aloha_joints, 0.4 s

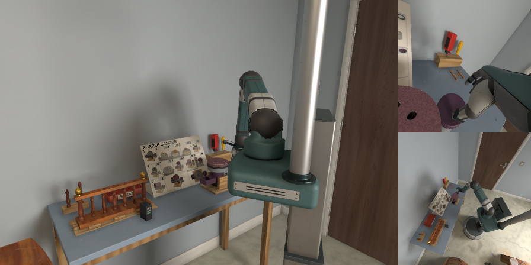R joints 69 61 96 -24 23, 314 -595 150, 30 -12 -95, 4 -99 14, 46, tips 11 7 124, 15 93 125, 7 43 74. Torso joints 819. Base. Camera -47 893 684, 35 -91 -23, -93 -37 0
[1.209, 1.057, 1.673, -0.426, 0.401, 0.48, 0.011, 0.007, 0.124, 0.015, 0.093, 0.125, 0.007, 0.043, 0.074, 0.819, 0.000, 0.000, 0.000]

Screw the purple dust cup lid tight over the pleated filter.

[1.174, 1.101, 1.575, -0.373, 0.399, 0.59, 0.013, -0.004, 0.124, 0.015, 0.093, 0.125, 0.007, 0.043, 0.073, 0.818, 0.000, 0.000, 0.000]
